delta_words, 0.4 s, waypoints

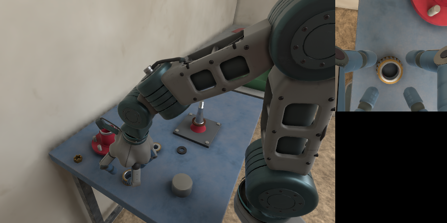R -108 475 373, -22 96 18, 91 14 38, 61, tips 0 -40 157, 40 0 157, 0 40 157, -40 0 158. Base. Camera 534, 1 59 81, 100 -2 0

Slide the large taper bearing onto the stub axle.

R down 32 away 2 tipnear 10 tipright 13 open 1i500500500m500501500r500500500 B500500500
